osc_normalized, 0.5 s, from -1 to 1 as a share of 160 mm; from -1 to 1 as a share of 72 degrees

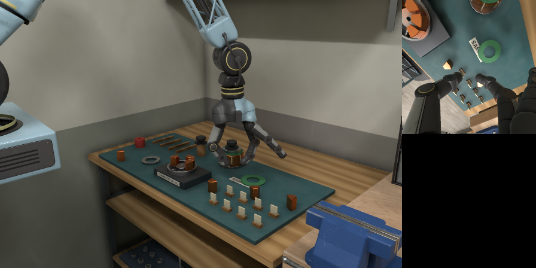R 623 -155 109, 3 -2 -100, 86 -51 3, 28, tips 0 -27 176, 30 125 157, 0 25 178, -30 125 157. Camera -25 -826 497, 59 74 -32, 78 -63 -3

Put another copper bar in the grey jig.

[0.165, -0.713, 0.001, 0.002, 0.001, 0.061, 0.63, 0.000, 0.000, 0.000, 0.000, 0.000, 0.000, 0.000, 0.000, 0.000, 0.000, 0.000, 0.000]
